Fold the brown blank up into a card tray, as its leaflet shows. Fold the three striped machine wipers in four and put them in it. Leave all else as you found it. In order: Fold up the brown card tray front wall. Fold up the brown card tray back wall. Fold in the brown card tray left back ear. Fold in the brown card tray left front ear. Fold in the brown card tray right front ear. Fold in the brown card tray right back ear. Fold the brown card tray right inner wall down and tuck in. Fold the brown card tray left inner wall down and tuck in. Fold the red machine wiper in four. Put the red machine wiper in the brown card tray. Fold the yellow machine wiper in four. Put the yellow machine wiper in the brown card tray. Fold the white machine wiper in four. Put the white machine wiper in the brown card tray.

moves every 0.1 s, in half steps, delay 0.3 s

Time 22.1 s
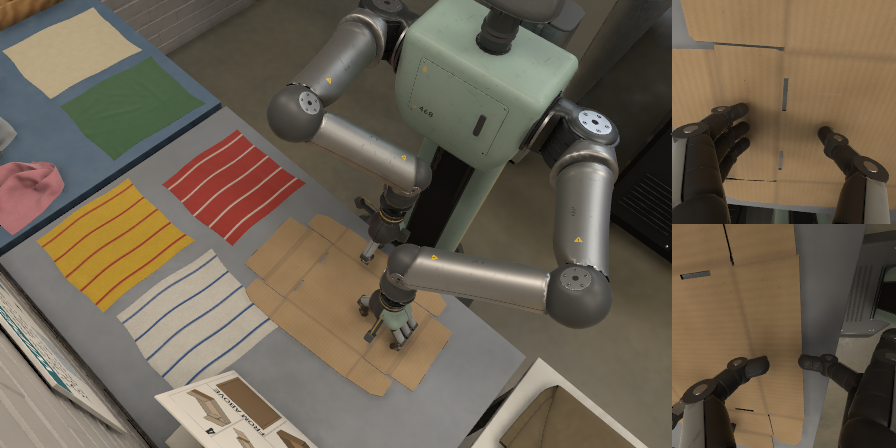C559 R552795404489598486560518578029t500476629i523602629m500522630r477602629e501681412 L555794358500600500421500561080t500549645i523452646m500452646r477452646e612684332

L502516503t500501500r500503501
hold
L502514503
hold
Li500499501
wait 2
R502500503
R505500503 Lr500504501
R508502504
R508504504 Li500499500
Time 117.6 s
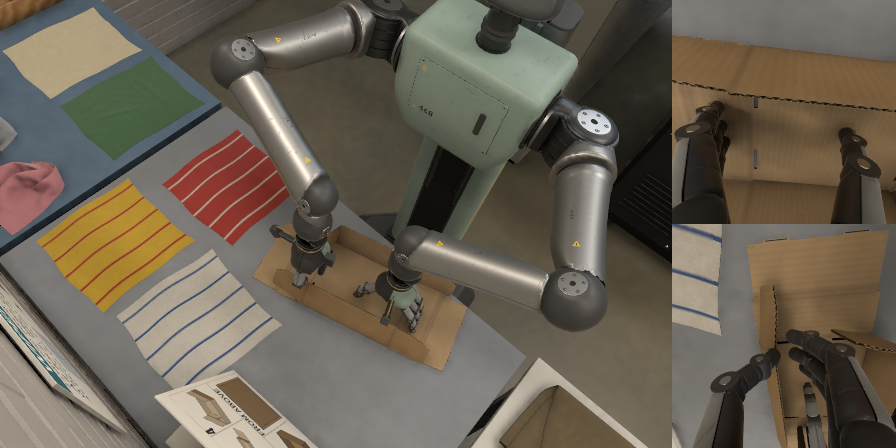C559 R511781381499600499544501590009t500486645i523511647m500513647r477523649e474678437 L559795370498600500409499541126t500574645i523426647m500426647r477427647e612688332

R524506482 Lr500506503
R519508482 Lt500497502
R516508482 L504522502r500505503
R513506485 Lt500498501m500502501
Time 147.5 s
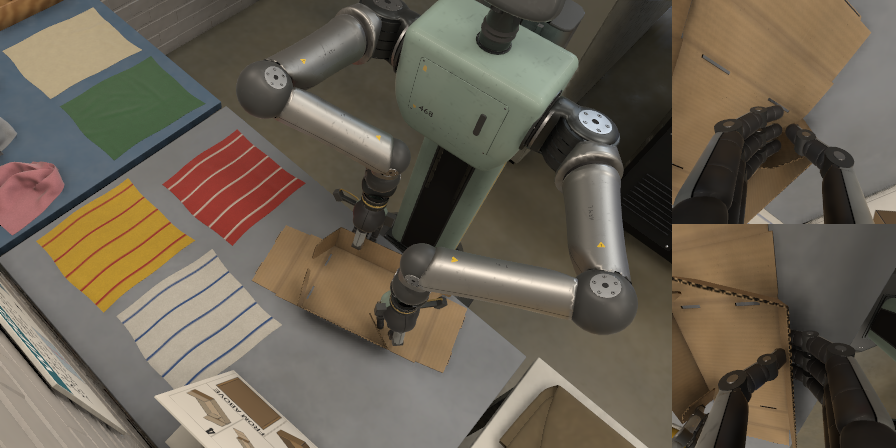C559 R542788406491598481542521588000t500495643i523510646m500510645r477510645e487678422 L559785353500600500509500400003t500511645i523490647m500490647r477491647e621683330

L542490492500512500500
L544492488500510500500
L542492480
L537494473e541492501
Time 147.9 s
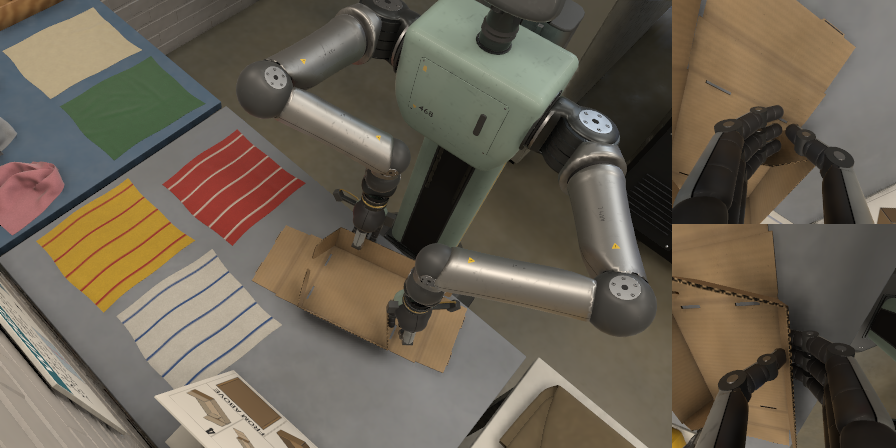C559 R542788406491598481542521588000t500495643i523510646m500510645r477510645e487678422 L566783353500600500499500400003t500511645i523490647m500490647r477491647e627682329

L532494473500496500500
L526494472500494500500
L522496476
L515496480499496498500
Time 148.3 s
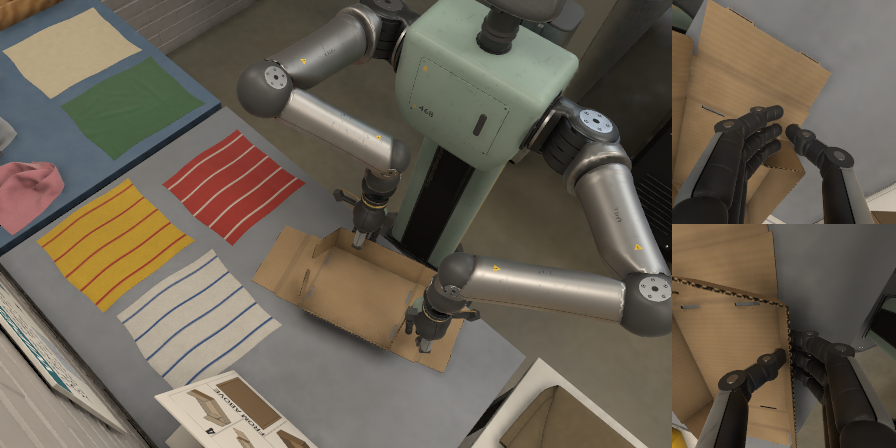C559 R542788406491598481542521588000t500495643i523510646m500510645r477510645e487678422 L574782348499600500497500400003t500511645i523490647m500490647r477491647e638681329

L509496488
hold
L498500501500500500500
hold
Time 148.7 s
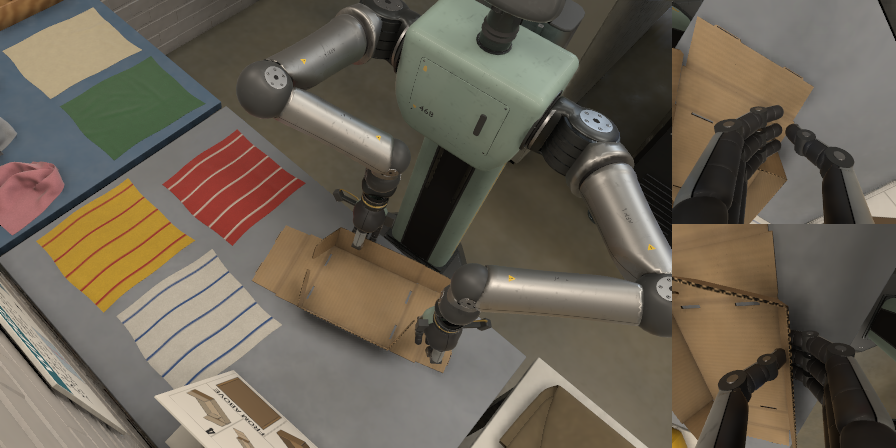C559 R542788406491598481542521588000t500495643i523510646m500510645r477510645e487678422 L579781343500600500500500400003t500511645i523490647m500490647r477491647e644681330

hold
R500504503
R501506502e499504498 Le494494499
Re498504497 Le493488498
Re499502496 L498500501e492486496
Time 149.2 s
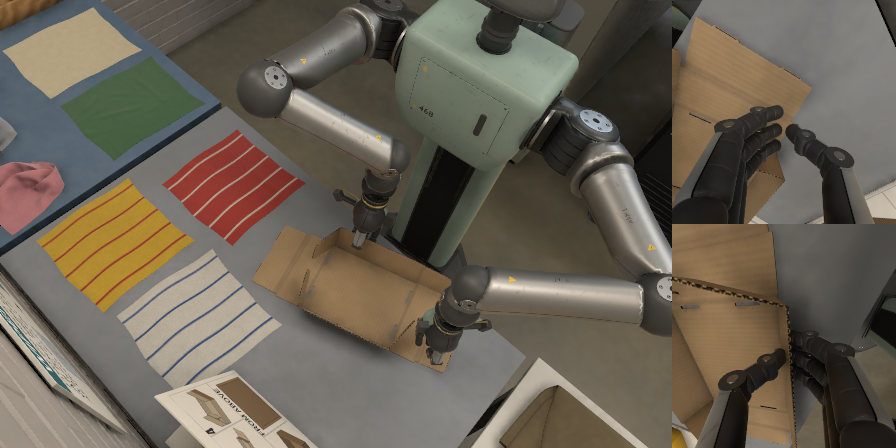C559 R542788406491598481542521588000t500495643i523510646m500510645r477510645e487678422 L579781343500600500500500400003t500511645i523490647m500490647r477491647e645681330

Re499500496 Le489486496
Re499500496 Le491484495
Re498500497 Le490484497
Re499498498 Le490484497
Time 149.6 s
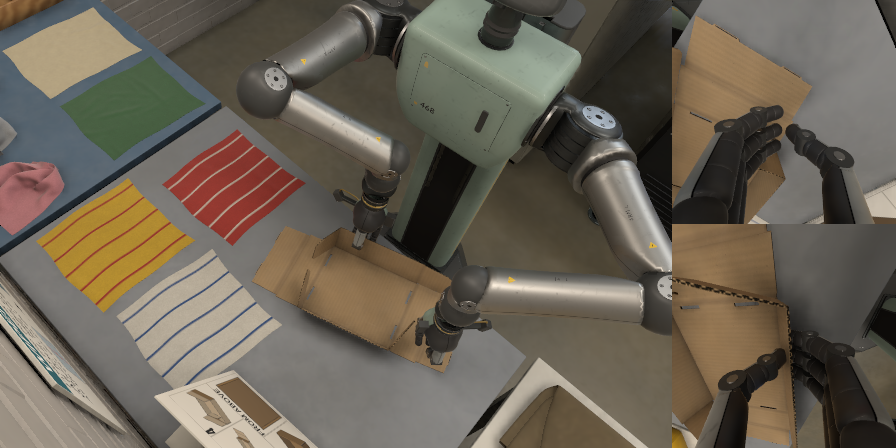C559 R542788406491598481542521588000t500495643i523510646m500510645r477510645e487677422 L579781343500600500500500400003t500511645i523490647m500490647r477491647e644679329

Re499498498 Le490484497
R500504500e500498500 L501498502e492484499
R500502500e498498501 Le493486501
hold
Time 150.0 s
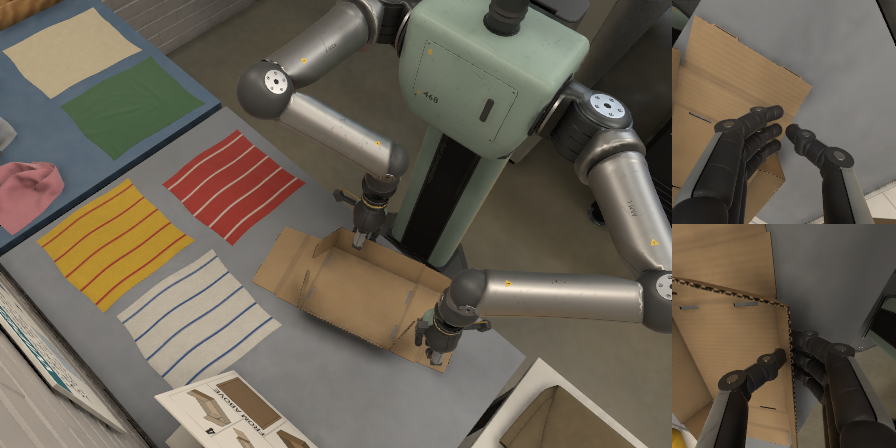C559 R542788406491598481542521589000t500495643i523510646m500510645r477510645e488676420 L579782343500600500500500400003t500511645i523490647m500490647r477491647e642675329

Re498500501 L500496503e494492499
hold
hold
hold
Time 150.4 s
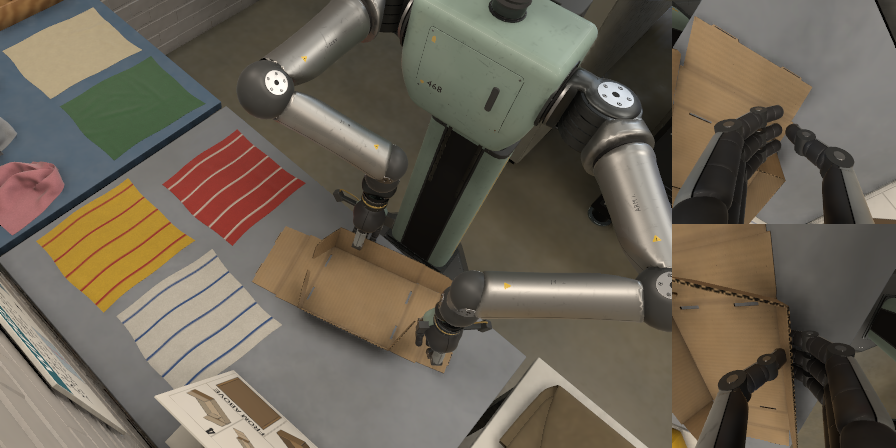C559 R542788406491598481542521589000t500495643i523510646m500510645r477510645e488675420 L579782343500600500500500400003t500511645i523490647m500490647r477491647e641672328

hold
hold
L505494516502496499500
L513490533503490498500
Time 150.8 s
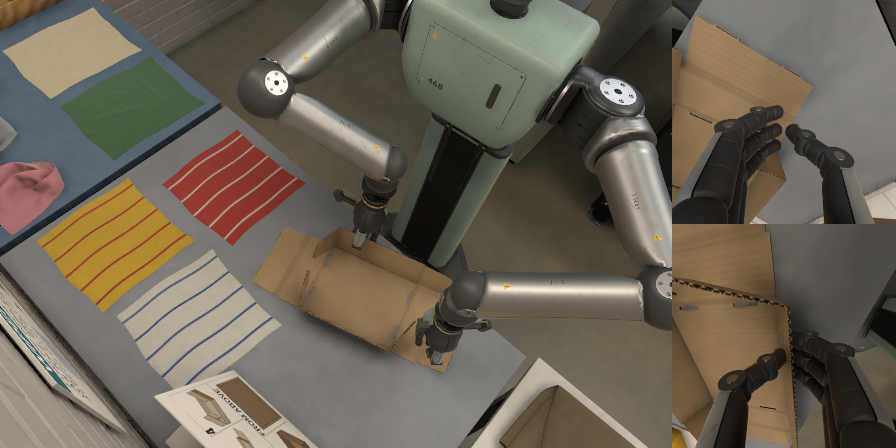C559 R542788406491598481541521589000t500495643i523510646m500510645r477510645e488675420 L579781343500600500500500400003t500511645i523490647m500490647r477491647e640671328

L518490542503486498500
L520490545503486498500
L521490547505484496500
R498504501 L521490550505484496500
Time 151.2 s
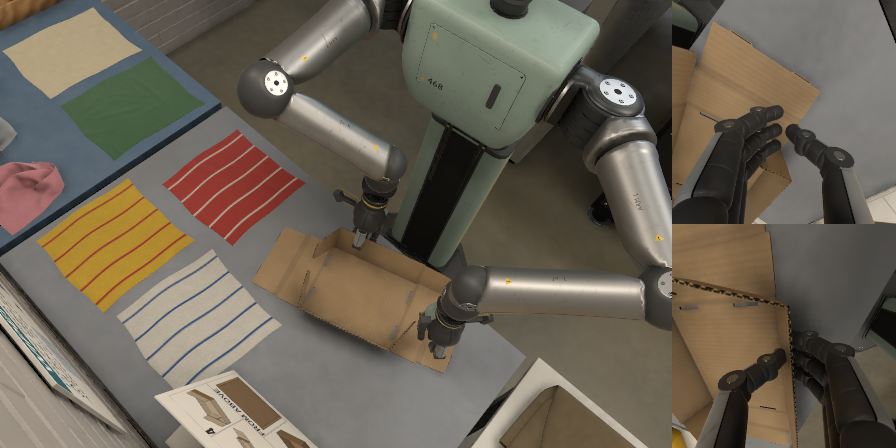C559 R542788406491598481541521589000t500495643i523510646m500510645r477510645e488675420 L581780347501600502505502400003t500511645i523490647m500490647r477491647e641671328

L522490554505482496500
R498502501t500516493m500488495 L522490557505482496500e498498501
L520492558506480495500e496498498
L520492561506478495500e494504499
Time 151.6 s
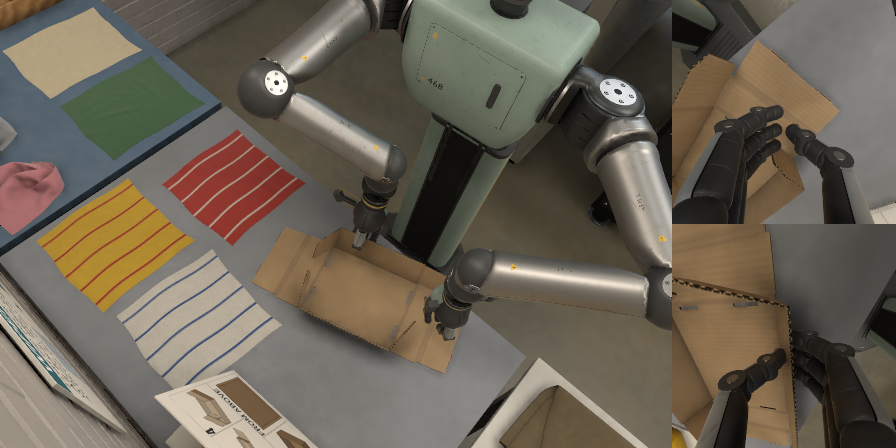C559 R542788406491598481541521589000t500495643i523510646m500510645r477510645e488675420 L585778357503600505517504402003t500511645i523490647m500490647r477491647e642672329

L521494562506478495500e492510499
L520494565505478493500e483508498
L521496562505478493500e482508499
L522496561503478495500
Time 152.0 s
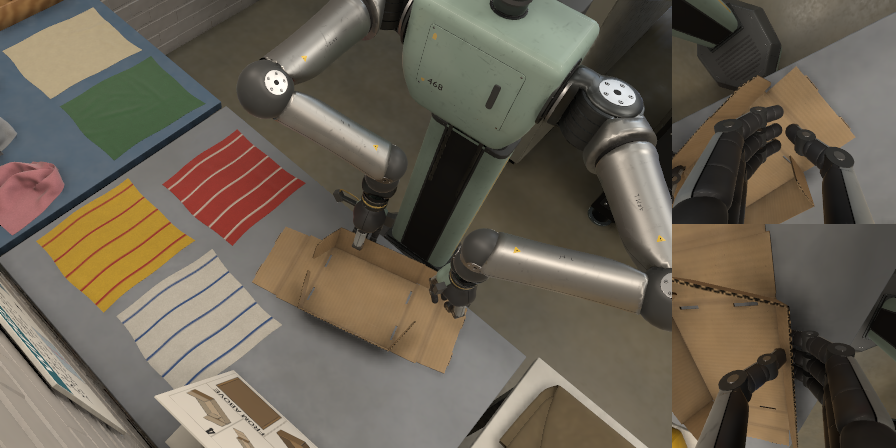C559 R542788406491598481541521589000t500495644i523510646m500510646r477510645e488675420 L590777370505599509532508406003t500511645i523490647m500490647r477491647e642672329

L526498556503480495500
L529502551503480495500
L536512546502482496500
L538524539500486497500
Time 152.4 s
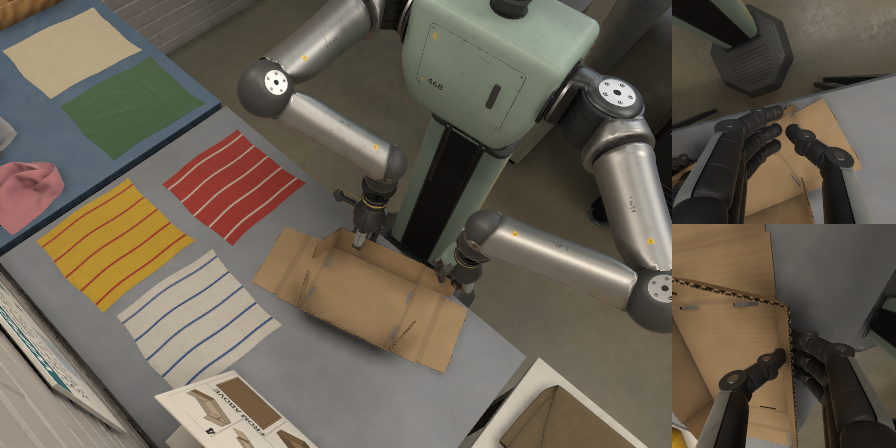C559 R542788406491598481541521589000t500495644i523510646m500510646r477510645e488675420 L595776383507599513548509413003t500511645i523490647m500490647r477491647e639674328

L526532523500490500500
L512536509500494500500
L501540502
L499540498e495522504
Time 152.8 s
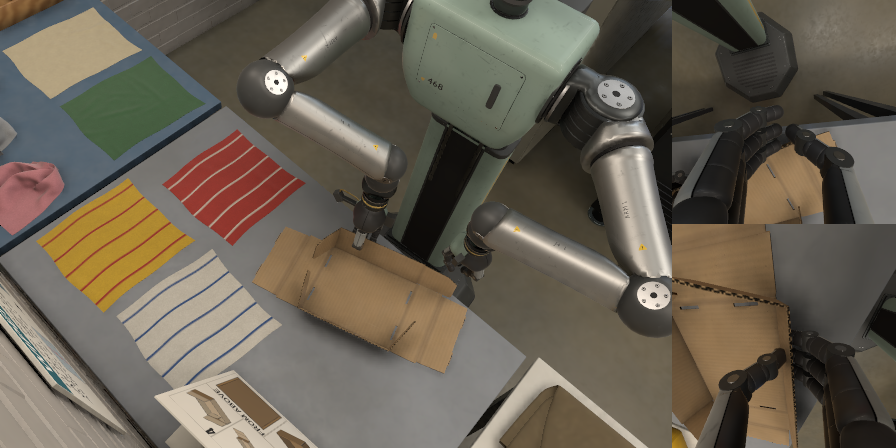C559 R542788406491598481541521589000t500495644i523510646m500510646r477510645e488675420 L602780392508598516558508419003t500511645i523490647m500490647r477491647e639679329

L498524501
L498508501
hold
hold
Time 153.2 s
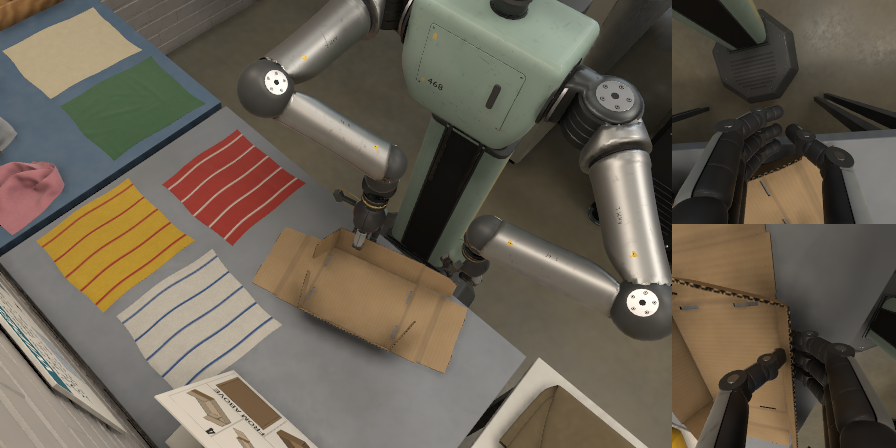C559 R542788406491598481541521589000t500495644i523510646m500510646r477510645e488675420 L602788391508598516560508420003t500511645i523490647m500490647r477491647e639685329

L498496494498504501500
L495494487498510501500
L492494481498512501500
L494494479498514504500
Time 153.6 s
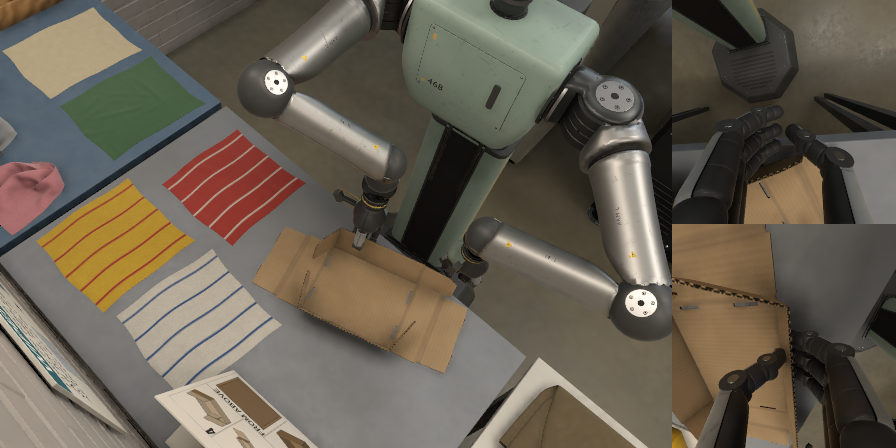C559 R542788406491598481541521589000t500495644i523510646m500510646r477510645e488675420 L602788391507598516559508420003t500511645i523490647m500490647r477491647e639686329

L491492479498514504500
L490492477498516504500
L486494475497522505500
L486494475497528505500
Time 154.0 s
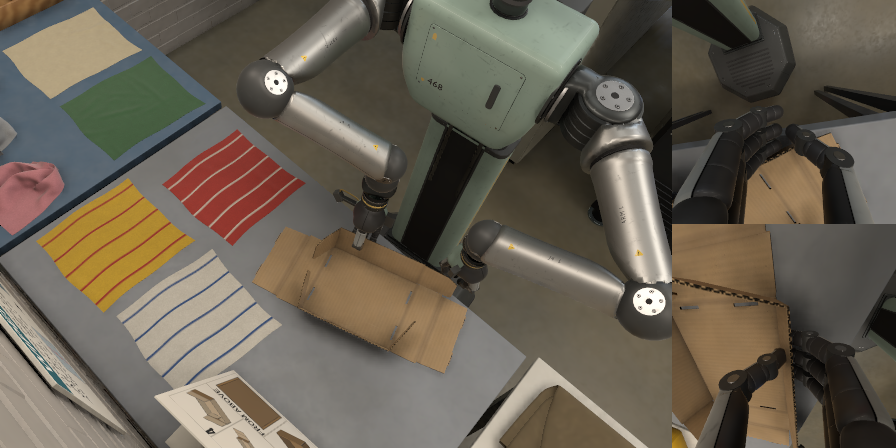C559 R542788406491598481541521589000t500495644i523510646m500510646r477510645e488675420 L601787387507599514551509415003t500511645i523490647m500490647r477491647e641684329

L483492475494532505500
L480492475494534505500
L476492478495534507500e486482498
L472492481495534507500e480484500
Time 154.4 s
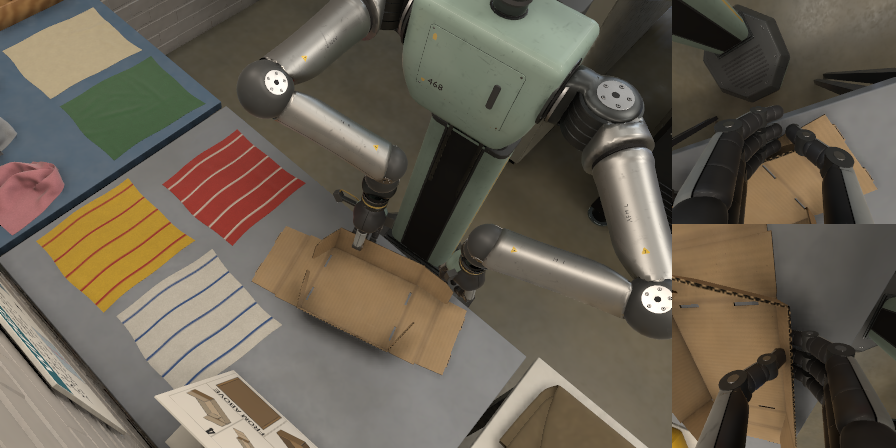C559 R542788406491598481542521588000t500495644i523510646m500510645r477510645e488675420 L598786381505599511535508407003t500511645i523490647m500490647r477490647e642682329

Rt500516491r500489495 L469492483494534505500
L469492486495534504500
L467492490495536504500
L465492491492536503500
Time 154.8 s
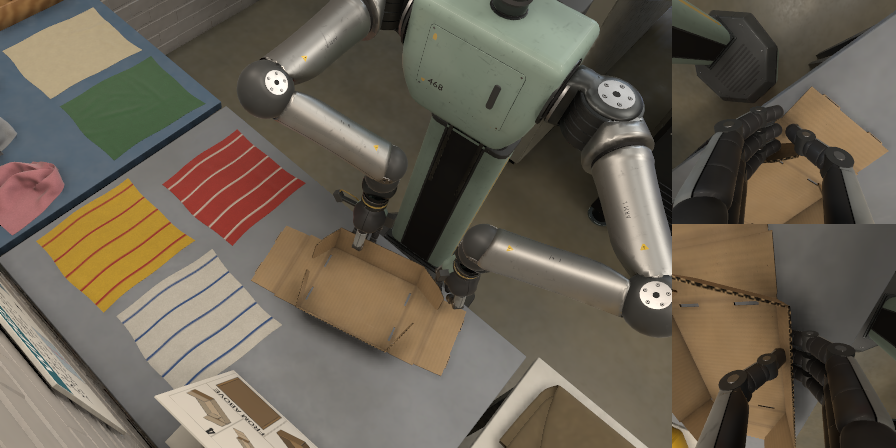C559 R542788406491598481542521588000t500495644i523510646m500510645r477509645e488675420 L593785376503600505509505401003t500511645i523490647m500490647r477490647e639679329

L464494496494536502500
L464494500498536501500
L465496504498536501500
L467498506498536501500
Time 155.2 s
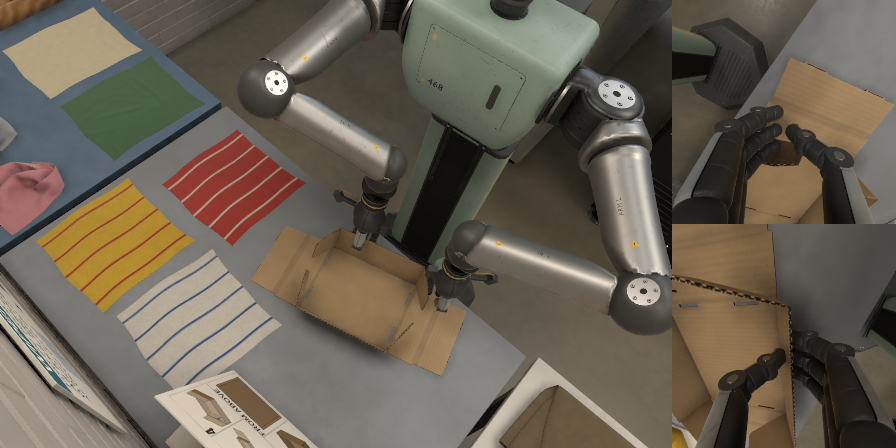C559 R542788406491598481542521588000t500495643i523510646m500510645r477509645e488675420 L586784373501600501482501402003t500511645i523490647m500490647r477491647e633677328

L467498510500534500500e461492505
R500504503 L469498512500534500500
L471500515500532500500
L472502517500532500500
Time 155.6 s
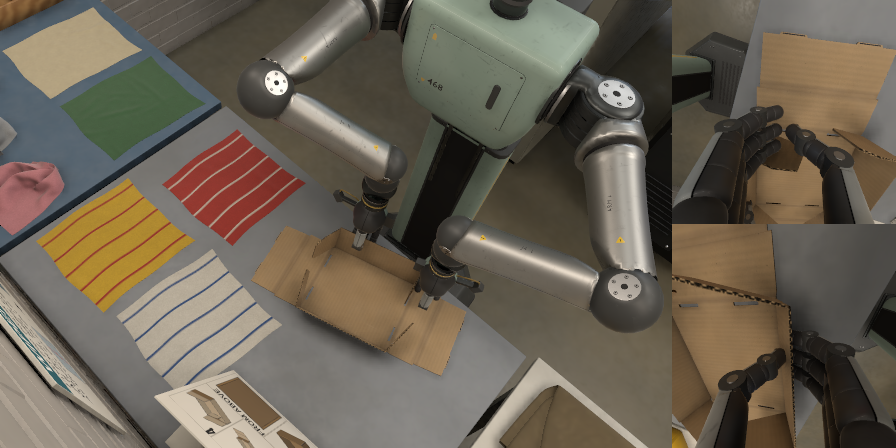C559 R542788406491598481542521588000t500495643i523510646m500510645r477509645e488675420 L579783373500600500456500410003t500511645i523490647m500490647r477491647e626676329

L475504517500530500500
L478504517500528500500
L482504516500526500500
L485504517500526500500
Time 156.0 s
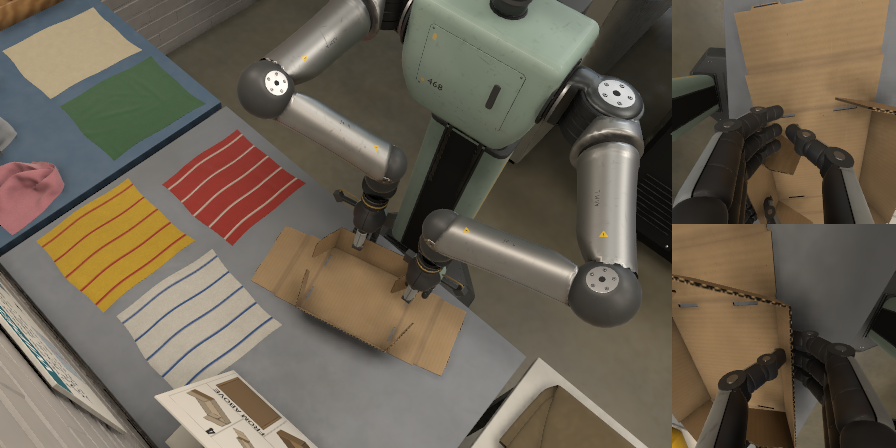C559 R542788406491598481542521588000t500495643i523510646m500510645r477510645e488675420 L573784376500600500437500422003t500511645i523490647m500490647r477491647e618675330

L488504517500524500500
L490502516500520500500
L493502511498512501500
hold
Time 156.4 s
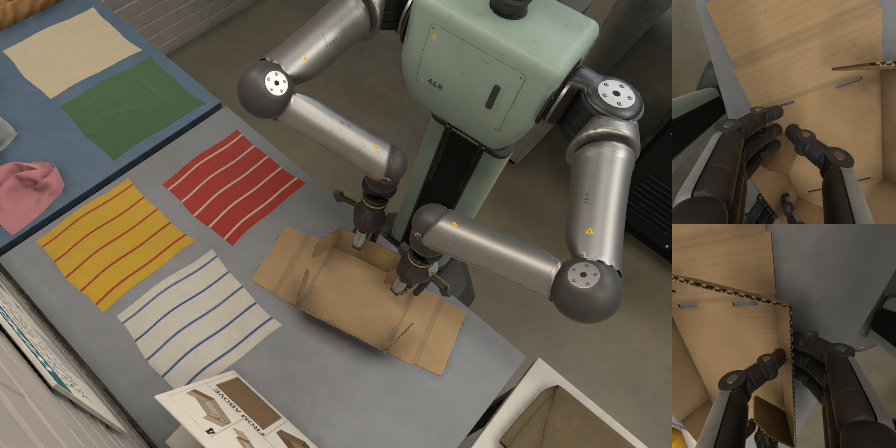C559 R542788406491598481542521588000t500495643i523510646m500510645r477510645e488675420 L569785379500600500421500439003t500511645i523490647m500490647r477491647e612676332

hold
Lr500499500
hold
hold
L506496495500492500500r500499500
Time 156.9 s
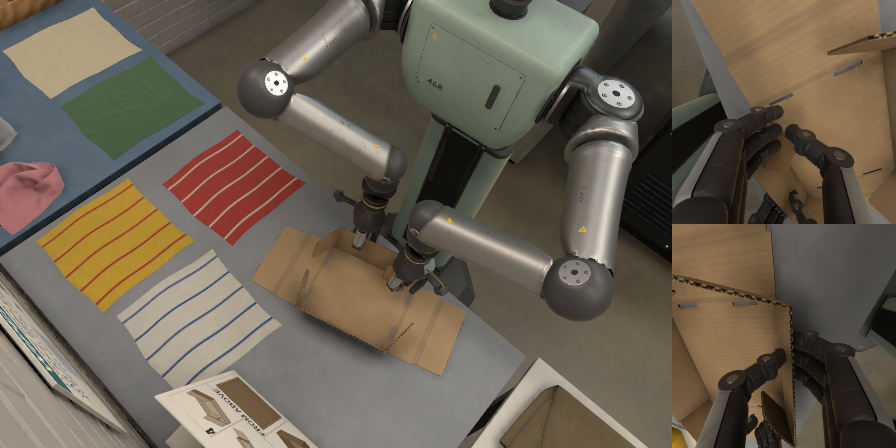C559 R542788406491598481542521588000t500495643i523510646m500510645r477510645e488675420 L567785381500600500417500445003t500511645i523490647m500490647r477491647e609677333

L513494487500484500500
L519494482502478499500
L522494480500476497500r500499500
L525492480499472498500e533492490
L528492483498468501500e535492493
